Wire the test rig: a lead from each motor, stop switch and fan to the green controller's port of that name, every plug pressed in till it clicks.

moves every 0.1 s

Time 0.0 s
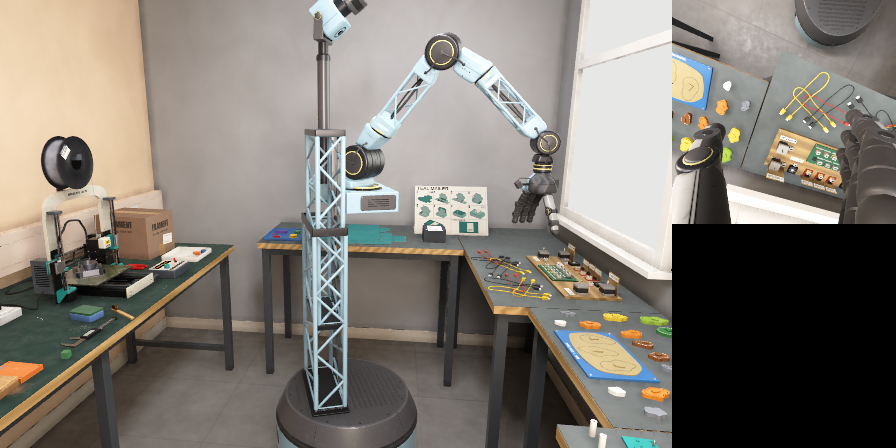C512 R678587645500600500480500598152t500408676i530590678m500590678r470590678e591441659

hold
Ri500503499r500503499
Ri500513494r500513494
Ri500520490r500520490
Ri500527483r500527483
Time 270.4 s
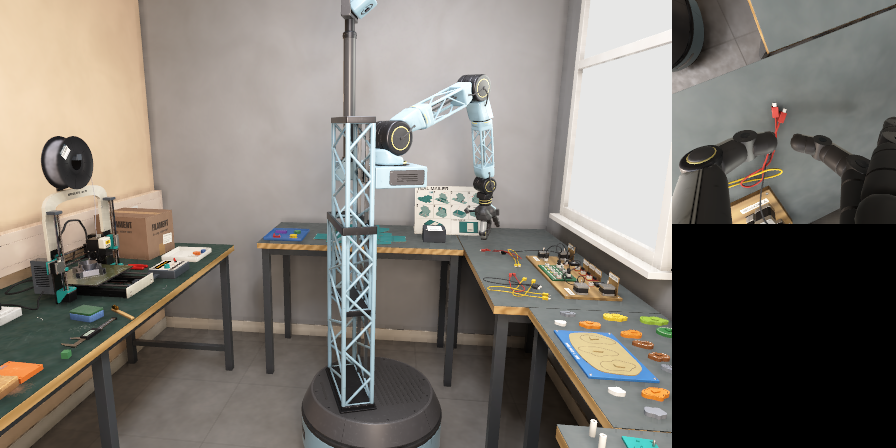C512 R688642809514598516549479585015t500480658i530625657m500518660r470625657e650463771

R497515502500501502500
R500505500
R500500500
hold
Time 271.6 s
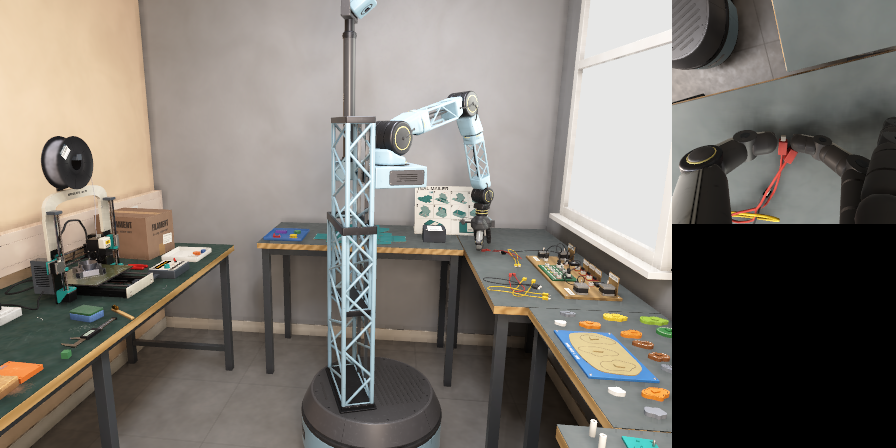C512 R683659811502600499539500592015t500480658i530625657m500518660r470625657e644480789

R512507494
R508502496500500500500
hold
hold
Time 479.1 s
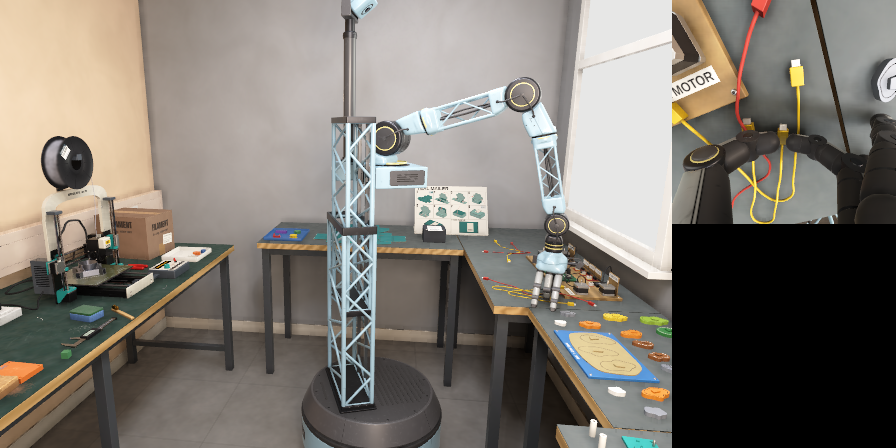C512 R694657646499600501448500414007t500483658i530614666m500512660r470613666e662477660

R499479501t500505498i500497502m500494497r500498502
R500484501i500496502m500493497r500496503
Rt500506497i500495503m500492496r500495503
Ri500495503m500491496r500495503
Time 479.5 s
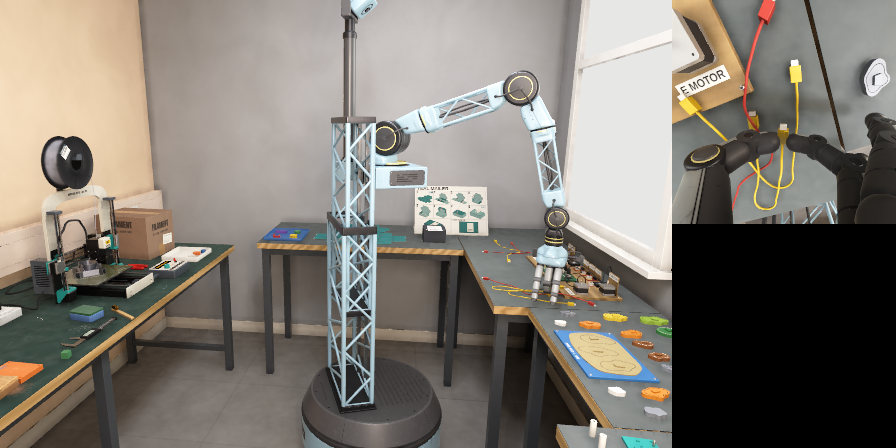C512 R694652647499600501448500414006t500483658i530609669m500513660r470609669e660472661

Rt500507496i500495503m500490495r500495503
R499497500i500495503r500495503
R496487503t500508496i500495503m500489494r500495503
R493474507499499501500i500495503m500488493r500495503
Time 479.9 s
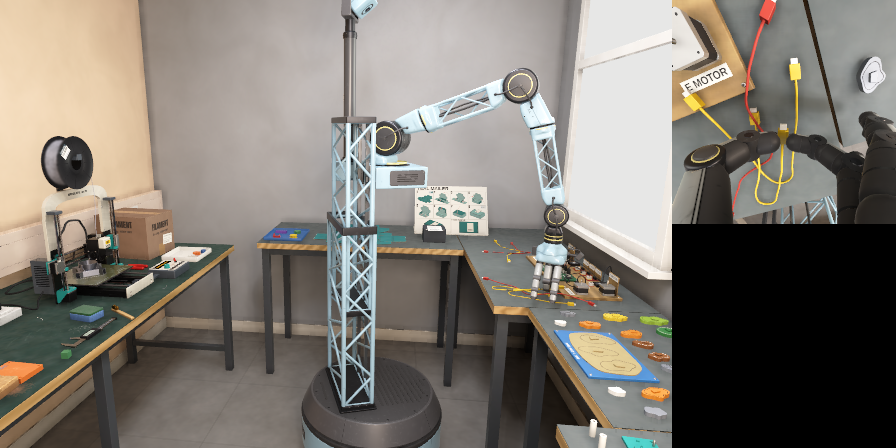C512 R693648647498600501448500414006t500483659i530603672m500513660r470603672e660470662

R488460511497495502500t500509495i500494503m500487493r500494503
R485450514496492503500
R485445515495489503500i500495502r500495502
R486443514495487504500e482450539
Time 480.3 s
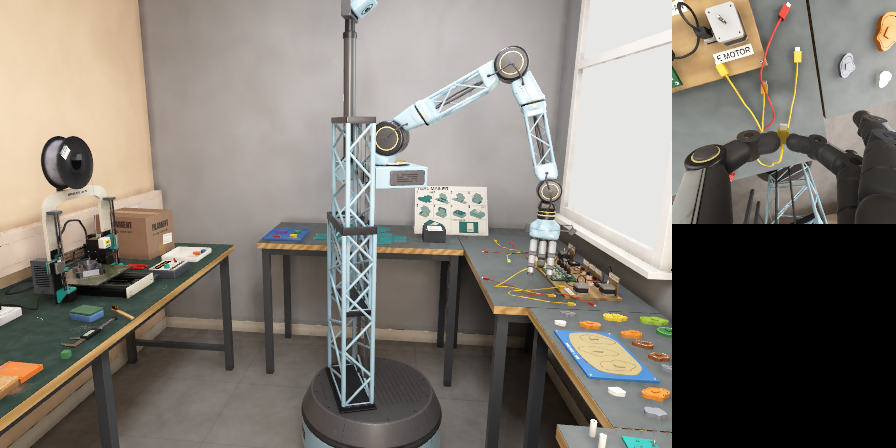C512 R686626653496600494460493409006t500483659i530597675m500513660r470597675e655451675

R489442514495485505500e477452535
R492441512496484505500e472454530
R495440510498484504500e467456521
R497440509500484503500e463457512
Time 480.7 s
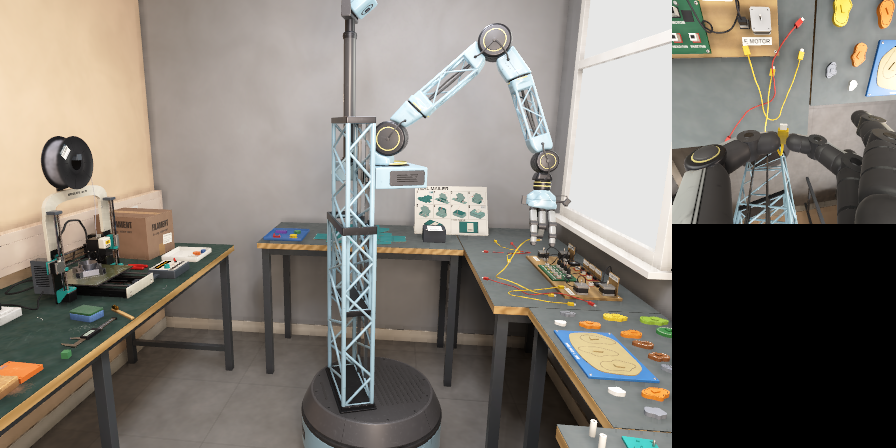C512 R683601657493599488483487402006t500483659i530596675m500513660r470596675e643431687

R499440508502483503500i500499501r500499501
R501440508504483502500
R502439507505484501500
R503439506506485500500
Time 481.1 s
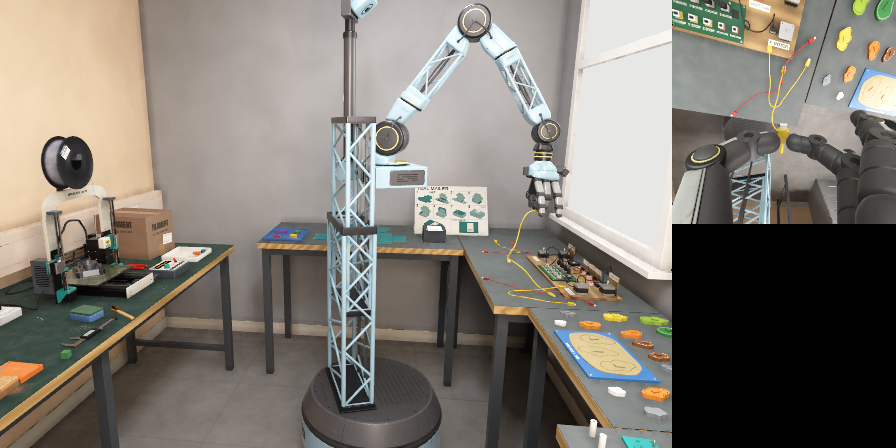C512 R684575661495599491507492401006t500483659i530595676m500513660r470595676e624414687

R504441506506487499500
R504446505506490498500
R503456504505492499500
R503467503504495499500e478490497
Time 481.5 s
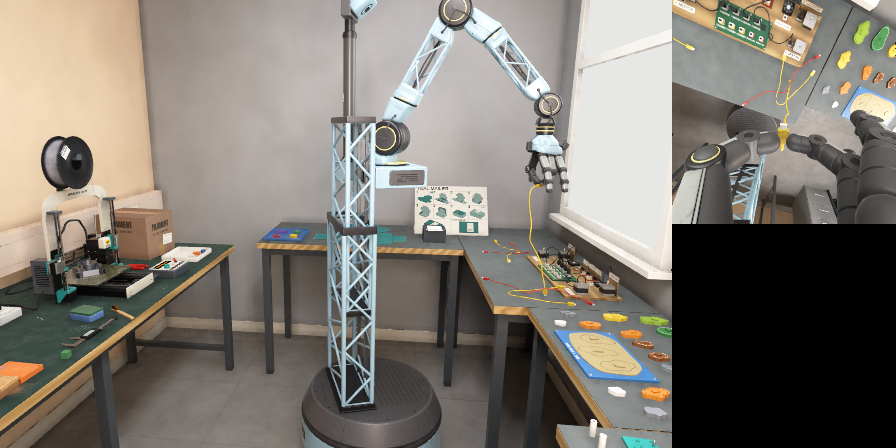C512 R685554663498600498521498402006t500483659i530595676m500513660r470595676e607404687

R503482502503498500500
hold
hold
hold
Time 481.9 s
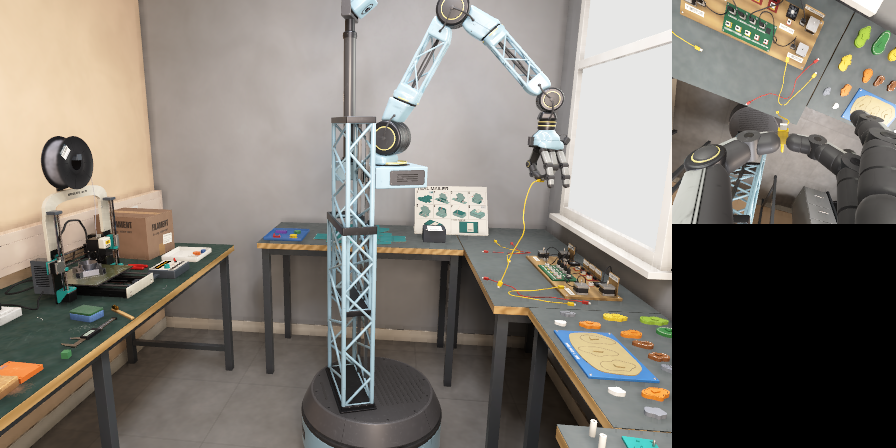C512 R686551664498600500522500402006t500483659i530595676m500513660r470595676e604403686

hold
hold
hold
hold
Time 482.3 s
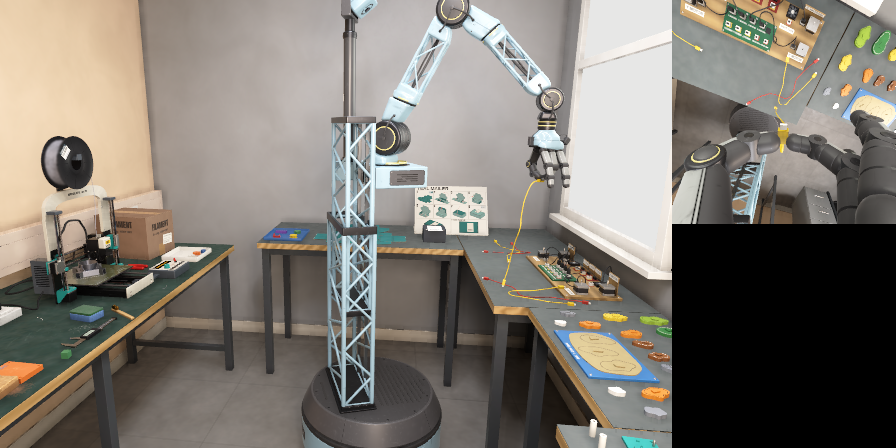C512 R686551663498600500522500402006t500483659i530595676m500513660r470595676e604403686

hold
hold
hold
hold
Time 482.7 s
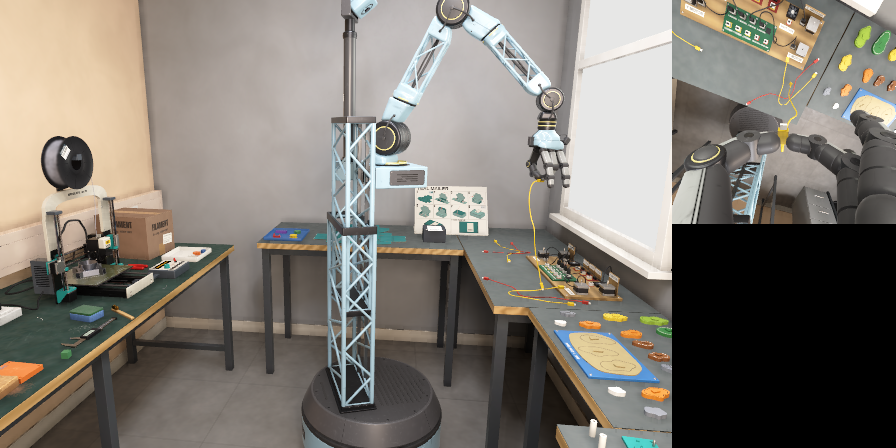C512 R686551663498600500522500402006t500483659i530595676m500513660r470595676e604403686

hold
hold
hold
hold
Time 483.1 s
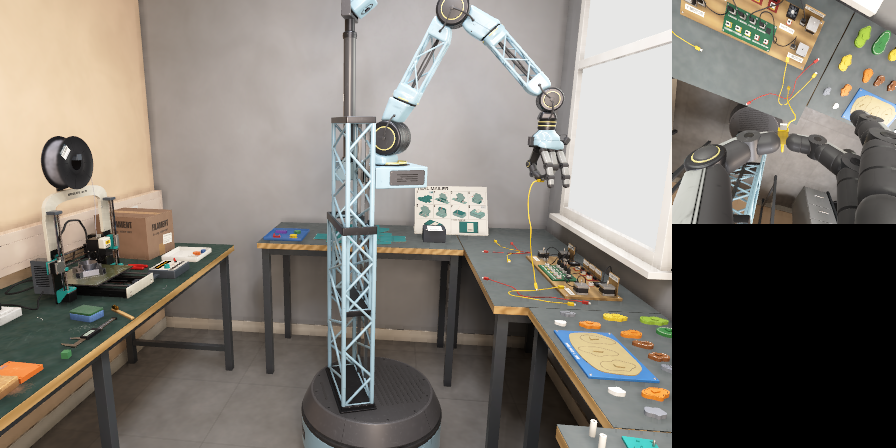C512 R686551663498600500522500402006t500483659i530595676m500513660r470595676e604403686

hold
hold
hold
hold
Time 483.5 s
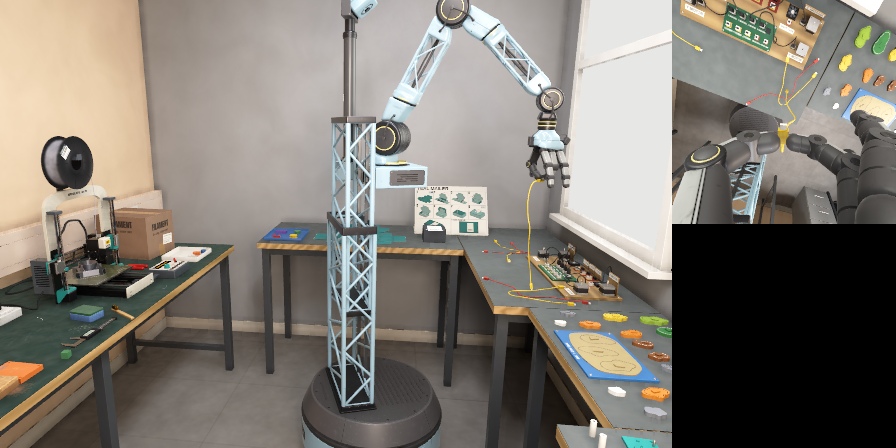C512 R686551663498600500522500402006t500483659i530595676m500513660r470595676e604403686

hold
hold
R495500514501498499500
R489500529503495499500
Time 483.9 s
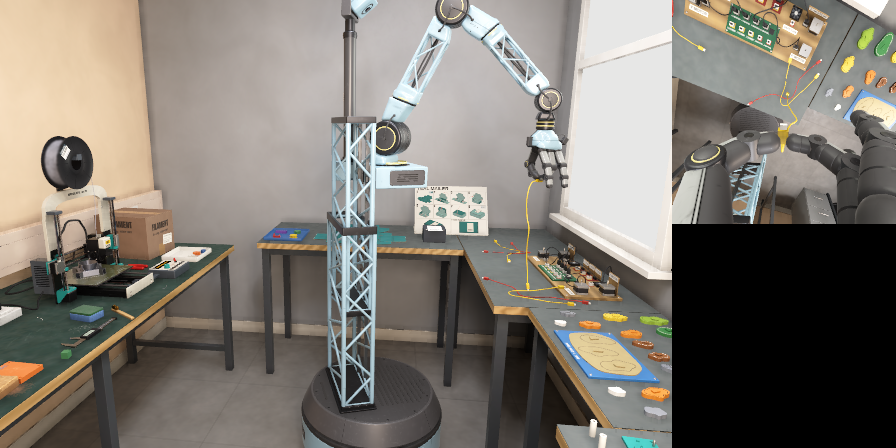C512 R684551667499600501524501403006t500483659i530595676m500513660r470595676e604403687

R485499539504493498500
R485500543506491498500
R485500544507490498500
R485501544507489497500
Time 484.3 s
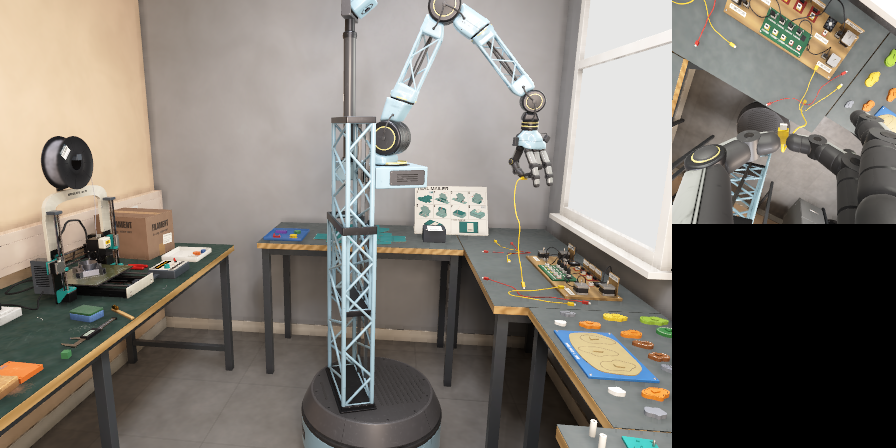C512 R678551686501600509537508408006t500483659i530595676m500513660r470595676e597399691

R486503545507487497500
R490508546508487497500
R498515543508486496500e507505491
R506522538507485495500e518510484
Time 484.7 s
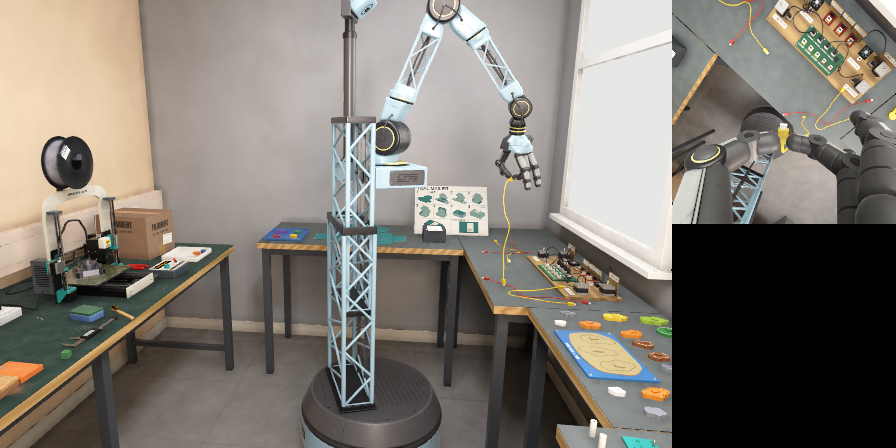C512 R675556705504598519556514418006t500483659i530595676m500513660r470595676e596399691

R514529532506485495500
R521533527506485494500
R525536523505484494500
R525537519504484493500
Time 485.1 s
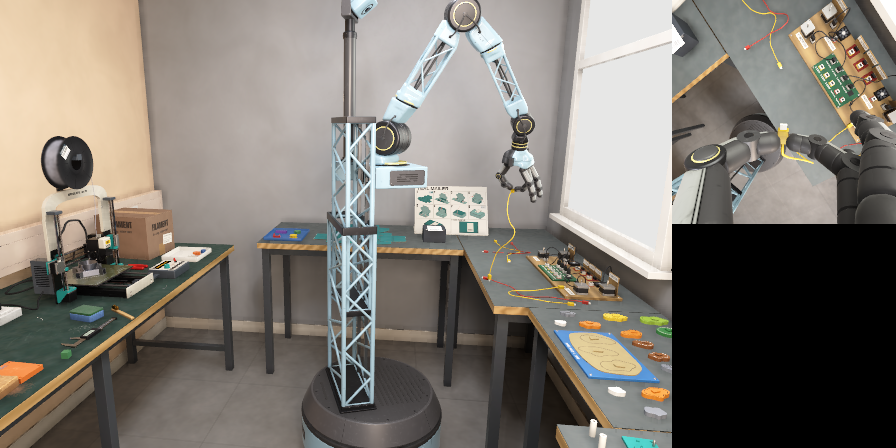C512 R683570717506596528575514435006t500483659i530595676m500513660r470595676e611407683

R525537520503484493500
R526537519502484493500
R526537519501483493500
R526537520500483493500
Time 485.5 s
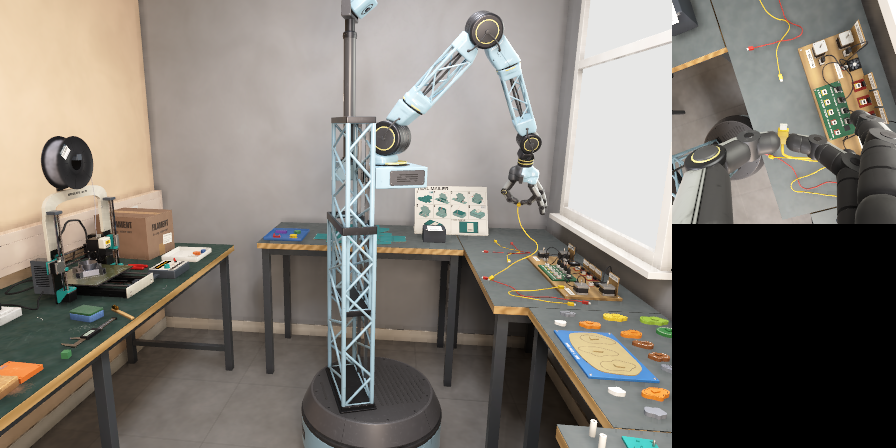C512 R694586726507595532589508456006t500483659i530595676m500513660r470595676e629421676

R524537521499483493500
R522538521498484493500
R516539523497484493500
R509540525496484493500
